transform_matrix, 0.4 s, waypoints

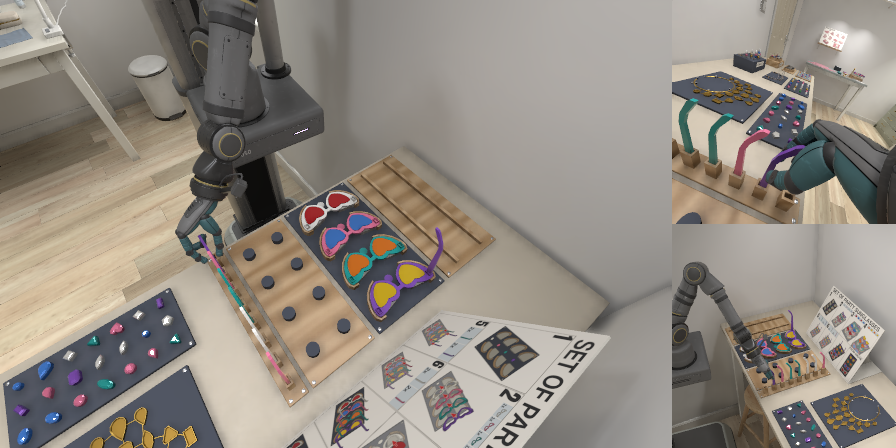R 423 -211 920, 43 -1 -90, -2 -100 0, 8, tips 13 25 105, 13 54 105, 6 37 62. Base. Camera 799 -150 1434, -50 29 -82, 52 85 -2
matrix: 0.901 -0.021 0.434 0.423 -0.020 -1.000 -0.008 -0.211 0.434 -0.001 -0.901 0.920; gripper: 0.008; thumb: 0.013 0.025 0.105; index: 0.013 0.054 0.105; middle: 0.006 0.037 0.062
base: 0.000 0.000 0.000

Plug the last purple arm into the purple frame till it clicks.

matrix: 0.900 -0.020 0.436 0.428 -0.019 -1.000 -0.006 -0.209 0.436 -0.003 -0.900 0.912; index: 0.012 0.054 0.106; middle: 0.005 0.036 0.062
